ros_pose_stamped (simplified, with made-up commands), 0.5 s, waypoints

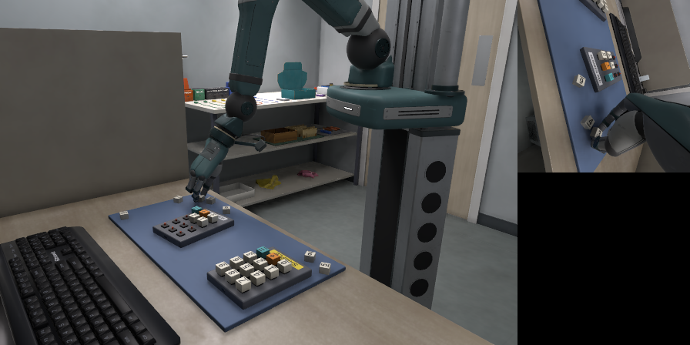R 534 105 27, 19 -36 -91, 69 71 -14, 5, tips 15 33 125, 15 62 126, 6 44 74. Camera 586 1008 365, -21 -93 -30, -98 22 0
pose: {position: {x: 0.5336, y: 0.1053, z: 0.0265}, orientation: {x: 0.353, y: 0.912, z: -0.137, w: 0.160}}
gripper: {position: 0.0053}
thumb: {thumb_x: 0.0148, thumb_y: 0.0326, thumb_z: 0.1251}
index: {index_x: 0.0155, index_y: 0.0619, index_z: 0.1260}
middle: {middle_x: 0.0062, middle_y: 0.0438, middle_z: 0.0742}

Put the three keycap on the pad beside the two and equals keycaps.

pose: {position: {x: 0.5363, y: 0.1028, z: 0.0259}, orientation: {x: 0.612, y: 0.787, z: -0.064, w: -0.028}}
gripper: {position: 0.0018}
thumb: {thumb_x: 0.0158, thumb_y: 0.0352, thumb_z: 0.1236}
index: {index_x: 0.0152, index_y: 0.0596, index_z: 0.1247}
middle: {middle_x: 0.0062, middle_y: 0.0438, middle_z: 0.0712}
